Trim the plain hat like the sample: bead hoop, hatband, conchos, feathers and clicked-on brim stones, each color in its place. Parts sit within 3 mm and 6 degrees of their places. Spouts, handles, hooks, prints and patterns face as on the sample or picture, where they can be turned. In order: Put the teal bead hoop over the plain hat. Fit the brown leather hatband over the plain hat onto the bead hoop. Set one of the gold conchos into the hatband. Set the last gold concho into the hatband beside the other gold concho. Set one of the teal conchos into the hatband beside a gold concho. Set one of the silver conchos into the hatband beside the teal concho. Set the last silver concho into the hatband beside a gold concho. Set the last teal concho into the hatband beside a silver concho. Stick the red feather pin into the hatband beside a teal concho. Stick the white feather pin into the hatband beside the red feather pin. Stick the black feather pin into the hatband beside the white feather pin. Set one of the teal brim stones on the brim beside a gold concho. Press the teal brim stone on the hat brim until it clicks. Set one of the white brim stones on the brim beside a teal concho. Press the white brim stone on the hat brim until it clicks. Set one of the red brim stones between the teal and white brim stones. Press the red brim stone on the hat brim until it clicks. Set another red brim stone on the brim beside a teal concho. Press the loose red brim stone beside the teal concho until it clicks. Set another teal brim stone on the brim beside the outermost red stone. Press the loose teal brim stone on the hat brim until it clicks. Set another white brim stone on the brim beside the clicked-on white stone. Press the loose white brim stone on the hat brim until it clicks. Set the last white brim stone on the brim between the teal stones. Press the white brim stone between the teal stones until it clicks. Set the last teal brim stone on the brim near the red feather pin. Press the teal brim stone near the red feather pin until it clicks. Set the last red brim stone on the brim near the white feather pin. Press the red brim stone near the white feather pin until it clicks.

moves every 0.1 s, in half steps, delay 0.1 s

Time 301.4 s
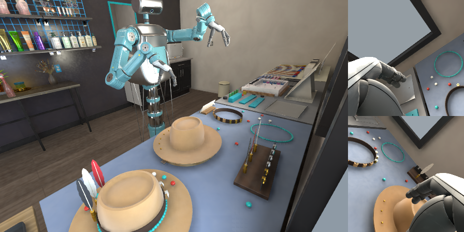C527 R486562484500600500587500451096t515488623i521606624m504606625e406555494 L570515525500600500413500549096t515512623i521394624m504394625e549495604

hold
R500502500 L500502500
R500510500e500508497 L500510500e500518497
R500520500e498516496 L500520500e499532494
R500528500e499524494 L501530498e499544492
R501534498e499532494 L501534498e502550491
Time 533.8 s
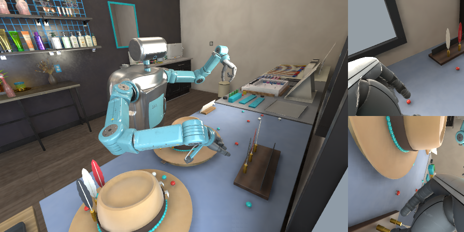C527 R545604373575566496499508600014t515526624i515567626m507543575e445579366 L585568508471591469427500569018t515477624i515430625m506457574e547575578

hold
B499500501
B499500511
B499501529
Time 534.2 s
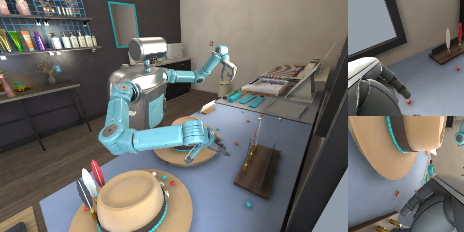C527 R546604373575566497498507600014t515526624i515567626m507543575e445579366 L585568509471591469427500569018t515477624i515430625m506457574e547575578

B499502544
B499502549
B499502544
B500502529
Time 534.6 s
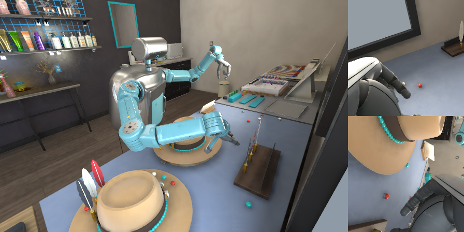C527 R562604391575566507485507599014t515526624i515567626m507543575e461579369 L583568530475591466419500558018t515477624i515430625m506457574e537575592

B500501511
hold
hold
hold
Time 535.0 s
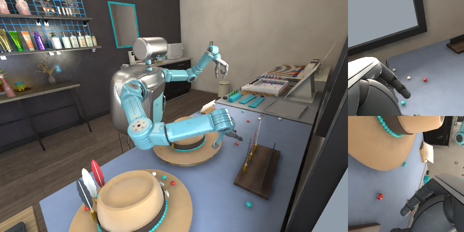C527 R566604396574566509481507598014t515526624i515567626m507543575e468579372 L581568536477591465417500555018t515477624i515430625m506457574e533575598

hold
R503506492500502500500
R506514482503504500500
R510524470506508499500
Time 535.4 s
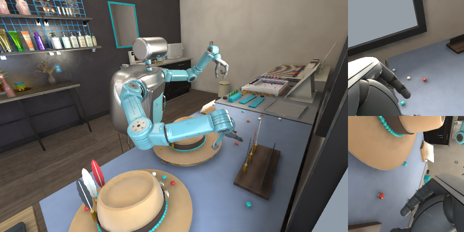C527 R566605394575566509482507598014t515526624i515567626m507543575e468579372 L582568536477591465417500556018t515477624i515430625m506457574e533575598

R515530461507510498500
R516532459507510498500
R516530462507510498500
R513522470506508499500
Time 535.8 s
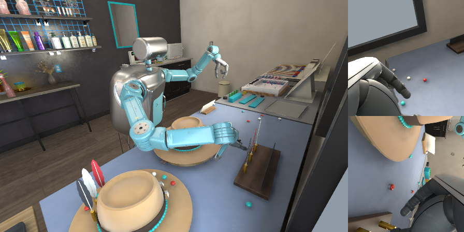C527 R569611387576565507489502599014t515526624i515567626m507543575e469582373 L582568536477591465417500555018t515477624i515430625m506457574e533575598

R509516479503506500500
R503508490
hold
R500500500
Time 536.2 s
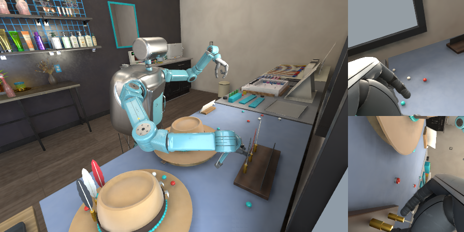C527 R570614383576564506493500600014t515526624i515567626m507543575e471584374 L582568536477591465417500555018t515477624i515430625m506457574e533575598

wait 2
R507508500
R517516501500502500500
R523520500
R523520500
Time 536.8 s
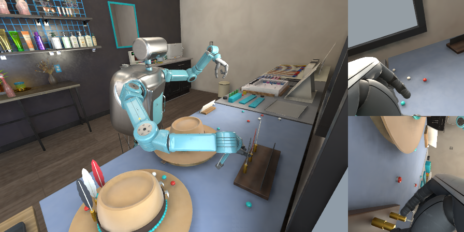C527 R572616383576564505493500600014t515526624i515567626m507543575e472585375 L582568536477591465417500555018t515477624i515430625m506457574e533575598

R520518503
R516514502
R510506500
hold
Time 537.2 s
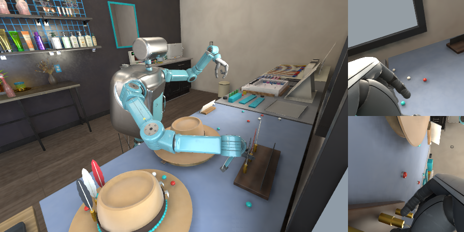C527 R576620383576564505493500600014t515526624i515567626m507543575e477586378 L582568536477591465417500555018t515477624i515430625m506457574e533575598

hold
hold
Rt500506500i501493500
hold
Rt500505500i501493500
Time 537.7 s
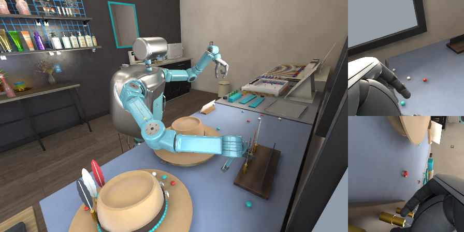C527 R577620383576564505493500600009t515529624i516564626m507543575e478586378 L582568536477591465417500555018t515477624i515430625m506457574e533575598

Rt500505500i501493500
Ri500493500
Rt499504500i500493499
Rt500503499m500500499
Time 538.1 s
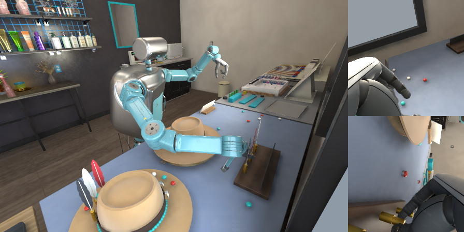C527 R577620383576564505493500600002t515533625i516557627m506543575e478586378 L582568536477591465417500555018t515477624i515430625m506457574e533575598

Rt501509497i502491496m500500497
Rt501514495i502487494
Rm500500497
R500496500t501514496i502486495m500500497 L499502492
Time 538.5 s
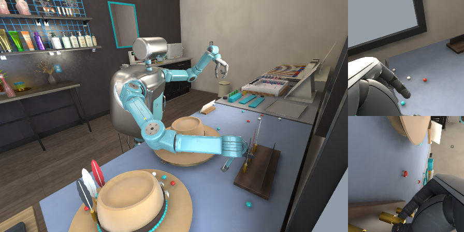C527 R577620383576564505493500600000t515535624i516556625m507543572e478586378 L582568536477591465417500555018t515477624i515430625m506457574e533575598

R500486500m500500497 L495506476
R500476500m500500497 L491512453501498498500
R500472500 L486516429501498496500
R492468504m500500497 L482522408501498496500
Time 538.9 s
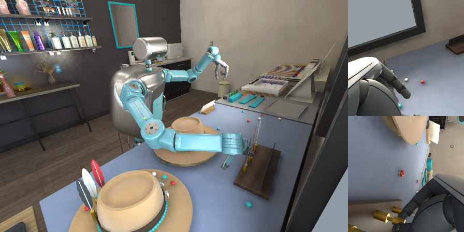C527 R577617383576564505494500600000t515535624i516556626m507544568e478585378 L580570529478591465416500555018t515477624i515430625m506457574e534576596

R475464513e467486477 L480526391502498494500
R458464526m500500497e446486469 L475528381502498494500
R443464542e430488467 L475528378500498493500
R445454556503498500500m500501498e438484473 L478530377500496493500
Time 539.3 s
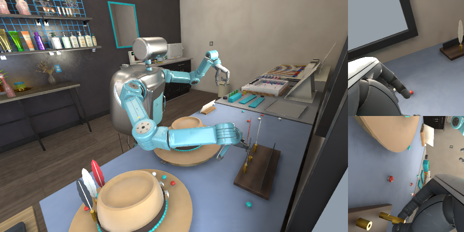C527 R570609387576564504494501600000t515535624i516556626m507544565e471582374 L576576505482592466416503554018t515477624i515430625m506457574e538579585

R459432567503494500500e462476481 L478528377499496494500
R471424568 L475528378501498496500
R478432561500494500500 L476530379502498494500
R485444546 L478526387500496493500
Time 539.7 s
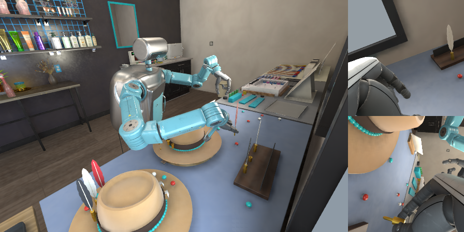C527 R562595401576564507491500600001t515535624i516556626m507545564e462578369 L571582479486593467415506552018t515477624i515430625m506457574e543582568

R491462531500496500500 L481524403499496494500
R495478519 L487520425501498496500
L490512447
R499498502 L493506470
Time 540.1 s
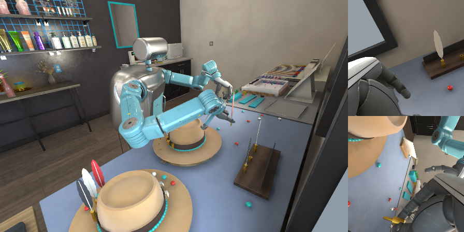C527 R560588407576564508489500599001t515535624i516556626m507545564e462575369 L567587460490594468414508551018t515477624i515430625m506457574e543582551

hold
hold
hold
hold
